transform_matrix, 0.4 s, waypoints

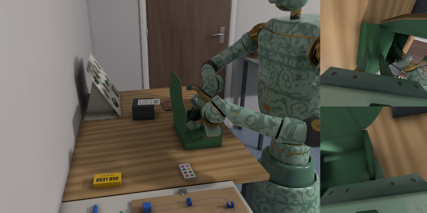R 490 -113 29, 58 -3 -81, -4 -100 1, 9. L 491 113 79, -2 -67 -74, -4 -74 67, 32. Base. Camera 844 1051 595, -17 -91 -38, -98 20 -3
right matrix: 0.814 -0.039 0.580 0.490 -0.027 -0.999 -0.029 -0.113 0.580 0.008 -0.814 0.029; gripper: 0.009
left matrix: 0.999 -0.042 -0.024 0.491 -0.048 -0.737 -0.674 0.113 0.011 0.674 -0.738 0.079; gripper: 0.032
base: 0.000 0.000 0.000

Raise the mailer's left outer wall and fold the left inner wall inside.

right matrix: 0.812 -0.030 0.584 0.491 -0.017 -0.999 -0.026 -0.115 0.584 0.011 -0.812 0.019; gripper: 0.006
left matrix: 0.999 -0.045 -0.003 0.492 -0.041 -0.876 -0.481 0.107 0.019 0.481 -0.877 0.076; gripper: 0.022
